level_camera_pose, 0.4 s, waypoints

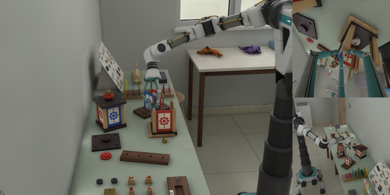R 20 739 1560, 0 80 -60, 100 -1 0, 16, tips 0 -16 199, 13 6 199, -11 7 199. Base. Camera 872, -1 40 92, 100 3 0
R505685640500580440600499500016t500500500i500500500m500500500 B500500500

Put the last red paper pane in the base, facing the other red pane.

R505684641500580440600499500024t500497500i503503501m495502501
